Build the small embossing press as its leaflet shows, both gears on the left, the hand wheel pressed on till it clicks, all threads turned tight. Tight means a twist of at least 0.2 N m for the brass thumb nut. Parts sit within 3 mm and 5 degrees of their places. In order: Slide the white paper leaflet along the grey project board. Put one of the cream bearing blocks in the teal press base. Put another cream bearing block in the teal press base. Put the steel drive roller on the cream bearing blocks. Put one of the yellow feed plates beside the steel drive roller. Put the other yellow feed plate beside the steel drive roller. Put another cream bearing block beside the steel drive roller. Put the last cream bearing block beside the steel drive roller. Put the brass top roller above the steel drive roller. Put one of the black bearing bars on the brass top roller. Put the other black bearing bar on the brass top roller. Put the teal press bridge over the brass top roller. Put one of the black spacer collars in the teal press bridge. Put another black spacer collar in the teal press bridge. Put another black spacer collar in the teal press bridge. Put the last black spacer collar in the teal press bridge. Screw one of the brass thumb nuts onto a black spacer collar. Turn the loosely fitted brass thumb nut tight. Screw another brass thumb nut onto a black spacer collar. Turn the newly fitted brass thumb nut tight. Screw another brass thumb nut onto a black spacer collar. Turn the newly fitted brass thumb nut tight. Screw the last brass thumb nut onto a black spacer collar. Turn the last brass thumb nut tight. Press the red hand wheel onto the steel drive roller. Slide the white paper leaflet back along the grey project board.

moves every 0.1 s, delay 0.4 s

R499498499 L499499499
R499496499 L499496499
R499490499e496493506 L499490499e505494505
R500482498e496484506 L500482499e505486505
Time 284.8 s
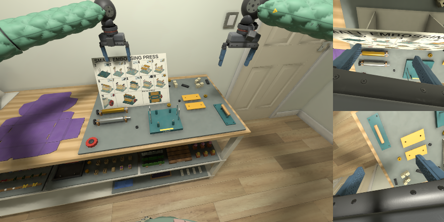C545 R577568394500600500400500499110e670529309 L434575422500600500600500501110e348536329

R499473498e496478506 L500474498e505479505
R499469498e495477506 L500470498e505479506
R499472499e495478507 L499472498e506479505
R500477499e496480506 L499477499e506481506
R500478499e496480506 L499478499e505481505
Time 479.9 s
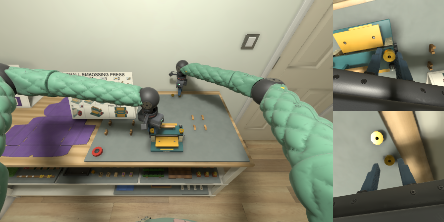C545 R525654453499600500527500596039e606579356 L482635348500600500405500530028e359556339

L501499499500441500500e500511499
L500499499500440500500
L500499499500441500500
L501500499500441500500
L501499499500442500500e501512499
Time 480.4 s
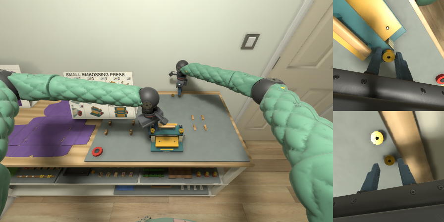C545 R525654454499600500527500596039e606579356 L482635348500600500425500434028e358562338

L501499499500441500500
L500498499500440500500
L501499498500440500500e502513499
L501499499500441500500
L501499499500441500500
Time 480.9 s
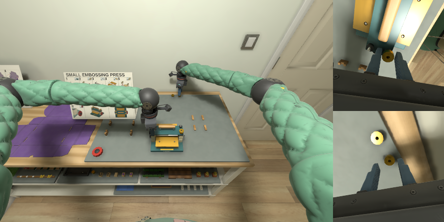C545 R525655454499600500527500596039e606579356 L482636348501600500520500402028e358568336

L500499499499440500500e500514497
L501499499500441500500
L501498499500442500500
L501499498500440500500e501513498
L500499499500441500500
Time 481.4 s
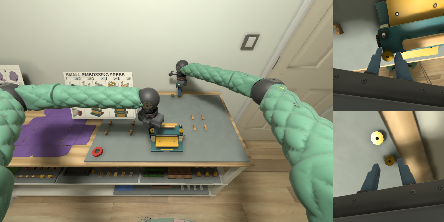C545 R525654453499600500527500596039e606579356 L482635348500600500595500470028e358573335

L501499499500441500500
L501499499500442500482
L501499499500470500500e501507499
L500499499501516500500
L501498499501548500500
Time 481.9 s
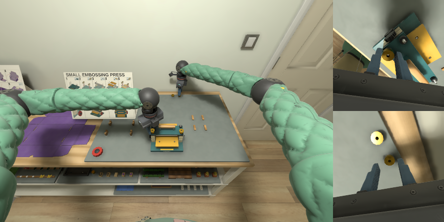C545 R525654454499600500527500596039e606579356 L482635348500600500573500568028e358579334

L501498499501559500500e501487504
L501498499500559500500
L501498500500560500500
L501498500500560500500e502488504
L502498500501560500500
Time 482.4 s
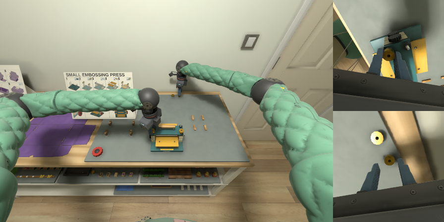C545 R525654454499600500527500596039e606579356 L482636348500600500561500580024e358581334

L502498500501560500500
L502498500501560500500e503488504
L503498500501561500500
L503498500500560500500
L503498500500561500500e503490504
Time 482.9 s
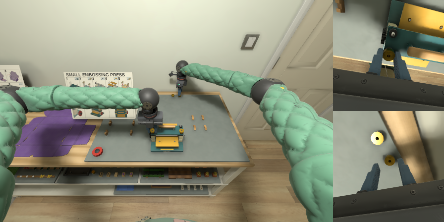C545 R526654454499600500527500596039e606579356 L482636348500600500599500488024e358574335

L503498499500560499500
L504498499500560499500e501489503
L504498499500560499500e502490503
L504498498500560499500e503491503
L504498498500560499500e504492503
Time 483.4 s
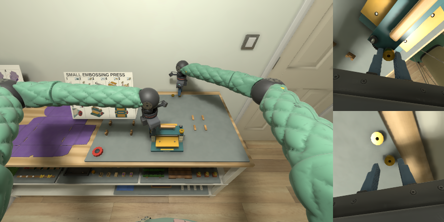C545 R526655454500600500527500596039e606579356 L482636348499600500539500408024e358568337

L504498498500559499500e504491503
L504498497500560499500
L503498497500561500500
L503498497500559500500
L503498497500559500500e503491503
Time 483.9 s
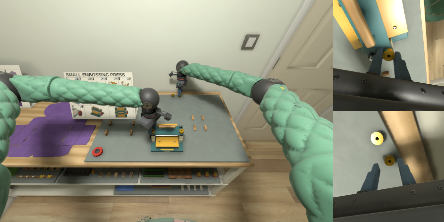C545 R526655453500600500527500596039e607579356 L482636348500600500439500420024e359562337

L502498497499559500500
L502498497499561500500
L502498497500560500500e502493502
L501498497500560500500
L501498497500551500500
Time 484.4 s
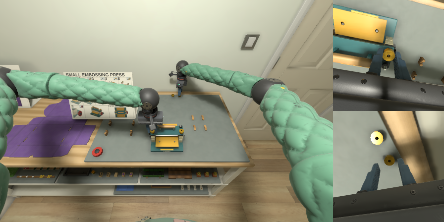C545 R526654453499600500527500596039e606579356 L482636348500600501401500512024e359557338

L501498497500530500500
hold
hold
hold
L500499499
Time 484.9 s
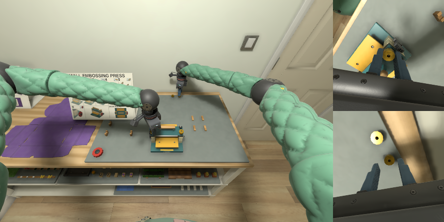C545 R525656453499600500527500596039e606579356 L482637348500600500457500590024e360554339

hold
hold
hold
L500498498500477500510
L501498498500454500504
L501498498500441500500e501512500
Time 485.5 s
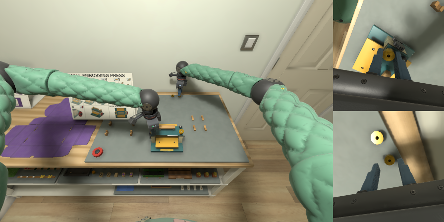C545 R525655453499600500527500596039e606579356 L482637348500600500466500594024e360554339

L501498498500440500500
L500499498500441500500
L500499498499441500500e498513498
L501499499500441500500
L501499500500441500500
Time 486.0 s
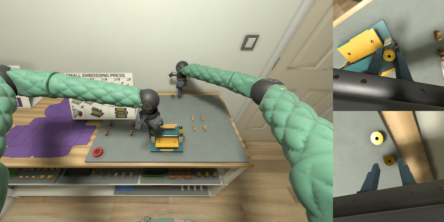C545 R525656453499600500527500596039e606579356 L482637348500600500418500557028e360556339

L501500499500441500500e500513499
L500499499500441500500
L501498498500441500500
L501499498500441500500e499514498
L501499499500440500500
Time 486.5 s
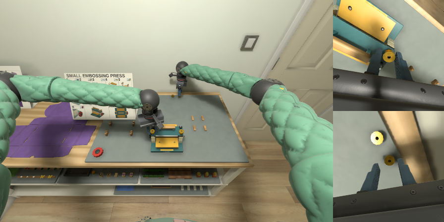C545 R525656453499600500527500596039e606579356 L482637348500600500410500457028e359562338

L500499499500442500500e500513498
L500499499500442500500
L501499499500440500500e501511499
L501499499500441500500
L501498499500442500500
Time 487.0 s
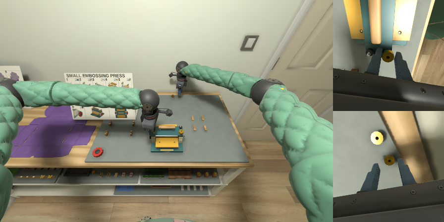C545 R525656454499600500527500596039e606579356 L482637348500600500492500400028e358568336

L500499499499442500500
L501498499500442500500e501514498
L501499499500440500500
L501499499500441500500e502512498
L501499498500441500500
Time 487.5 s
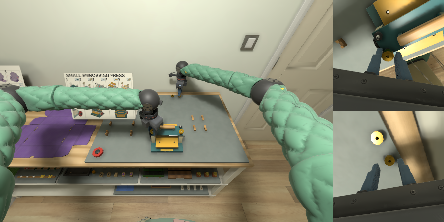C545 R525656453499600500527500596039e606579356 L482637348500600500582500443028e358574335

L501499499500440500500
L501499499500440500500
L500499499500441500500e501515496
L500499498500443500482
L501499499501475500500
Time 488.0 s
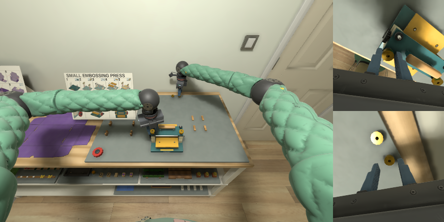C545 R525656453499600500527500596039e606579356 L482637348500600500590500543028e358580334

L501499499500518500500e501497502
L501498499500550500500
L501498499500559500500e500485505
L501498499500560500500
L501498499501559500500
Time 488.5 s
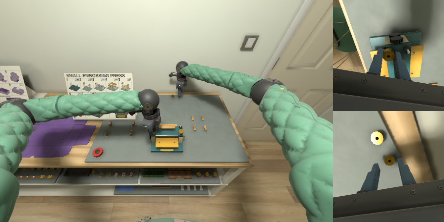C545 R525656454499600500527500596039e606579356 L482637348500600500537500593023e358587332

L501498500501559500500e501487504
L502498500501559500500
L502498500501560500500
L502498500501559500500e502489504
L502498500500559500500
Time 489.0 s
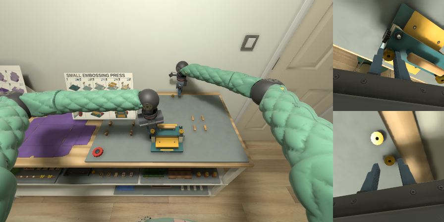C545 R525656454499600500527500596039e606579356 L482637348500600500599500517022e357581333

L503498500500559500500e503487505
L503498499501559500500
L503498499501559500500
L503498499500560500500e502489504
L503498499500560499500
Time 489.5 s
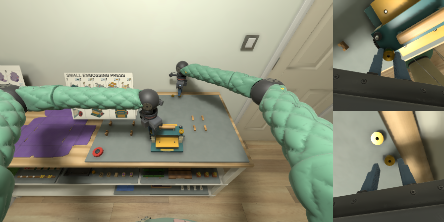C545 R526656454499600500527500596039e606579356 L482637348500600500563500423022e358574335

L503498498500560499500e502488503
L503498498500560500500
L503498498500560500500
L503498498500560499500e504490503
L503498497500560499500
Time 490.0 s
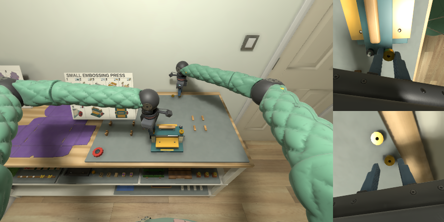C545 R526656453499600500527500596039e606579356 L482637348500600500465500406022e358567337

L503498497500560500500
L503498497500560500500
L502498497500561500500e504491503
L502498497500560500500
L502498497499552500500
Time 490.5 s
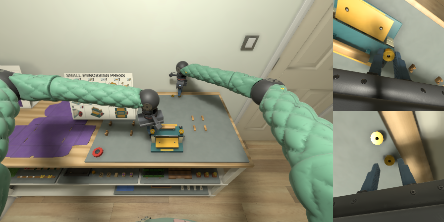C545 R526656453499600500527500596039e606579356 L482637348500600500401500483022e359561338

L501499499500498500500
hold
hold
hold
hold
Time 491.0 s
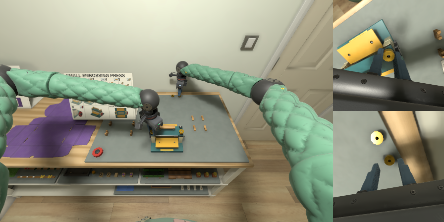C545 R525656453499600500527500596039e606579356 L482637348500600500428500569022e360556339

L501499499500501500500
L501499499500504500500
L501499499500507500500
L501499499500508500500
hold
hold
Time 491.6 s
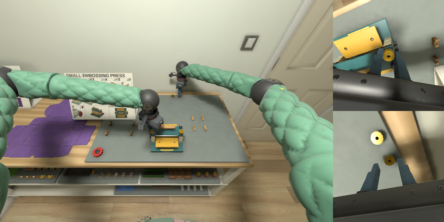C545 R525656453499600500527500596039e606579356 L482637348500600501416500554022e359558339

hold
R500504499
R500510500
R500513501
R500512501
R500507500
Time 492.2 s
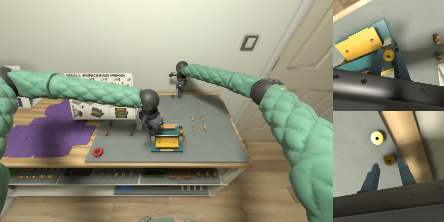C545 R525656454499600500527500596039e606579356 L482637348500600500420500559022e359558339

R501503499500500499471 L500499499500502500510
R501499499 L500499499500501500507e502499501
hold
hold
R501497498 L501497498
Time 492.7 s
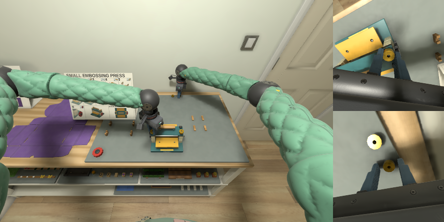C545 R525662454499600500527500596039e604582356 L482637348500600500420500560022e359557339

R501489497 L501490498
R500480494500497501500 L500481500500499500500
R499475479500486501500 L492471505500491500500
R498476462500474500500 L482467511500480500500
R497477446500465500500 L470476518500467500500
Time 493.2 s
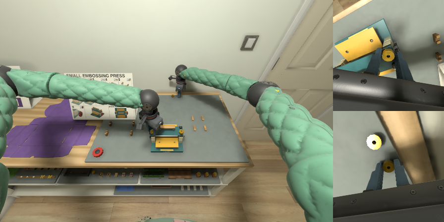C545 R525662454500600500527500596023e603582356 L482637348500600500420500560029e359557339

R495479441500461500500 L463492523500460500510e473499478
R496480438499459500500 L458500527500455501500e472502476
R495481438499459500500 L458501528500455500500e474504476
R496482436499457500500 L457502529500453500500e476505476
R496482437499458500500 L458501528500454500500e480504479
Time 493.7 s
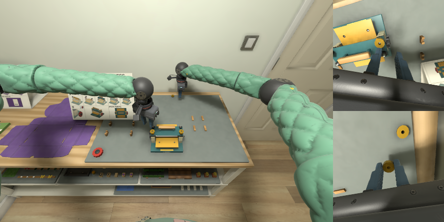C545 R524652441500600501496499600023e615577353 L475626352500600500407500538029e352551333

R496480438499458500500 L460500526500456501500e484503482
R496481437499458500500 L464501523500460501500e487505485
R496480436499458500500 L472500518500469500500e492503490
R497482437499459499500 L482500512501480500500
R496481438499458499500 L492499506501490501500
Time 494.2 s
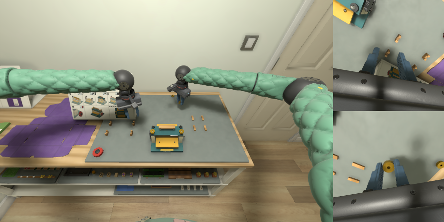C545 R522642409500600501430499571023e632571346 L453626367500600500409500458039e338552319

R496481439499459500500
R496483444499463500500
R498489454499470500500e502492499 L501498499500500500500
R498500469499479500500e501498500
R499509483499489500500
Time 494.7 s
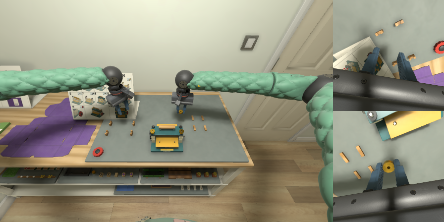C545 R520633379500600501400500506023e641566341 L440627376500600500439500421039e333552312

R500509493
R501503498500499500500
R501499499
hold
hold
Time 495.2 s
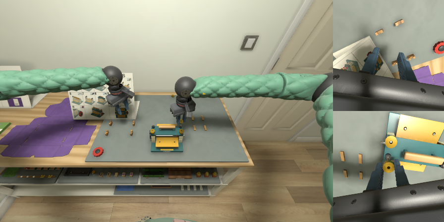C545 R519631359500600500408500461023e643563340 L440627377500600500439500421039e333552313

hold
R501499500
R502499500
hold
hold
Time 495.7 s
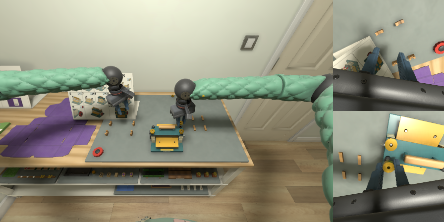C545 R519632359500600500408500460023e643564339 L440627376500600500439500421039e332552313

hold
R501500499
R502502498
R503503498
R502503498
R501503499
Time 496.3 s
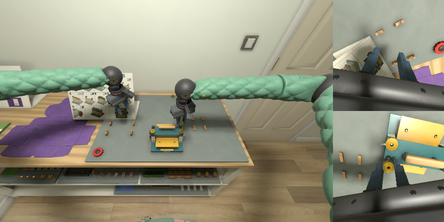C545 R519632359500600500408500460023e643564339 L440627376500600500439500421039e332552313

R501503499
R501503499
R501503498
R501503498
R501503499
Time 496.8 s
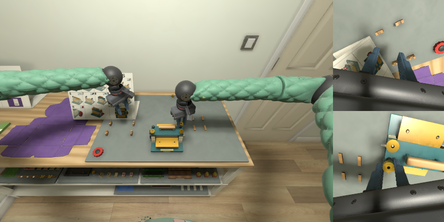C545 R519634359500600500408500460023e643565339 L440627376500600500439500421039e332552313

R502502499
hold
hold
R501500499500522500500
R501500498500545500500
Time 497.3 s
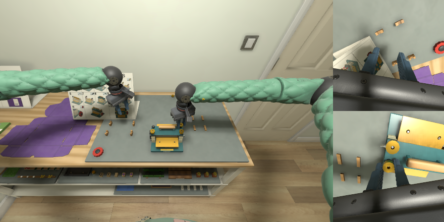C545 R519636358500600500408500460023e643566339 L440627376500600500439500421039e333552313

R501501498500558500500
R501501498500560500500e497511500
R501501498500559500500
R501501498500559500500
R501501498500560500500
